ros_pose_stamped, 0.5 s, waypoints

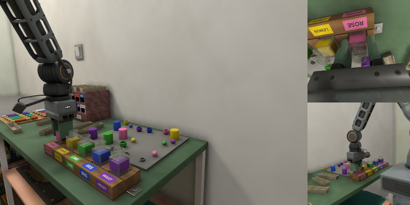R 376 135 64, 0 0 -100, 0 100 0, 33. Base. Camera 143 -418 250, 77 61 -18, 62 -78 -1
pose: {position: {x: 0.3762, y: 0.1355, z: 0.0636}, orientation: {x: 0.000, y: 1.000, z: 0.001, w: 0.002}}
gripper: {position: 0.0330}
base: {forward: 0.0000, left: 0.0000, turn_left: 0.000}

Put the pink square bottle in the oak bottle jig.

pose: {position: {x: 0.3761, y: 0.1356, z: 0.0607}, orientation: {x: -0.007, y: 1.000, z: 0.001, w: -0.001}}
gripper: {position: 0.0484}
base: {forward: -0.0001, left: 0.0000, turn_left: 0.000}
